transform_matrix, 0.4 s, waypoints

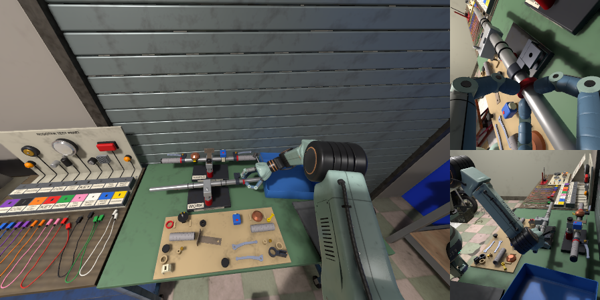R 554 96 120, -7 84 -54, 6 -54 -84, 23, tips 0 -16 130, 18 11 130, -18 10 130. Base. Camera 58 205 740, 77 -2 -64, -3 -100 0
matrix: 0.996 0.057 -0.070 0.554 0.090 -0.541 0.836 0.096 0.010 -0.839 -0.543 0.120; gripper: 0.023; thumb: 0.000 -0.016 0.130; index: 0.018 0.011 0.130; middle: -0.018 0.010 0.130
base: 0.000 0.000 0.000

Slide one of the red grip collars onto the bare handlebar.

matrix: 0.997 0.049 -0.067 0.553 0.083 -0.540 0.837 0.100 0.005 -0.840 -0.543 0.120; gripper: 0.008; thumb: 0.000 -0.014 0.129; index: 0.010 0.006 0.127; middle: -0.009 0.005 0.126
